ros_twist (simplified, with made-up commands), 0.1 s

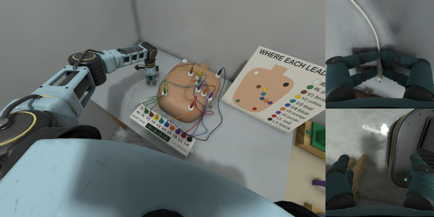R -52 -291 428, -5 0 -100, -5 100 0, 112, tips 19 -66 131, 19 66 131, -19 66 131, -19 -66 131. L 583 268 772, 1 2 -100, 94 34 1, 1, tips 19 8 109, 19 -9 109, -19 -12 108, -19 12 109. Base. Head 20 62. Camera 110 21 1359, 44 16 -88, 33 -94 0

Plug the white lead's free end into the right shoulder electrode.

right_twist: {linear: {x: 0.000, y: 0.000, z: 0.000}, angular: {x: 0.00, y: 0.00, z: 0.00}}
right_gripper: {position: 0.112}
right_thumb: {thumb_x: 0.000, thumb_y: 0.000, thumb_z: 0.000}
right_index: {index_x: 0.000, index_y: 0.000, index_z: 0.000}
right_middle: {middle_x: 0.000, middle_y: 0.000, middle_z: 0.000}
right_ring: {ring_x: 0.000, ring_y: 0.000, ring_z: 0.000}
left_twist: {linear: {x: 0.000, y: 0.000, z: 0.000}, angular: {x: 0.00, y: 0.00, z: 0.00}}
left_gripper: {position: 0.000}
left_thumb: {thumb_x: 0.000, thumb_y: -0.018, thumb_z: 0.001}
left_index: {index_x: 0.000, index_y: 0.015, index_z: 0.001}
left_middle: {middle_x: 0.000, middle_y: 0.000, middle_z: 0.000}
left_ring: {ring_x: 0.000, ring_y: 0.000, ring_z: 0.000}
cmd_vel: {linear: {x: 0.000, y: 0.000}, angular: {z: 0.00}}
head: {pan: 0.00, tilt: 0.00}
